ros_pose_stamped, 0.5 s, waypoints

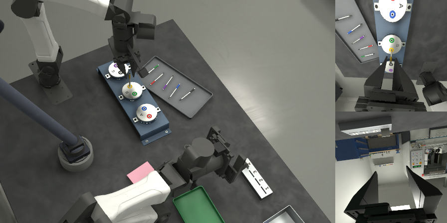R 348 -295 129, 97 0 -25, -2 100 -7, 75. L 250 105 120, 3 1 -100, -97 24 -3, 20. Camera -199 -674 1306, 33 43 -84, 83 -55 5
right_pose: {position: {x: 0.3482, y: -0.2951, z: 0.1290}, orientation: {x: -0.029, y: 0.790, z: -0.023, w: 0.612}}
right_gripper: {position: 0.0750}
left_pose: {position: {x: 0.2498, y: 0.1047, z: 0.1195}, orientation: {x: -0.617, y: 0.787, z: -0.005, w: 0.016}}
left_gripper: {position: 0.0200}

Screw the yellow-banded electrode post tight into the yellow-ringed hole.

right_pose: {position: {x: 0.3482, y: -0.2949, z: 0.1290}, orientation: {x: -0.029, y: 0.790, z: -0.023, w: 0.612}}
left_pose: {position: {x: 0.2502, y: 0.1049, z: 0.1187}, orientation: {x: -0.648, y: 0.762, z: -0.001, w: 0.011}}
left_gripper: {position: 0.0000}
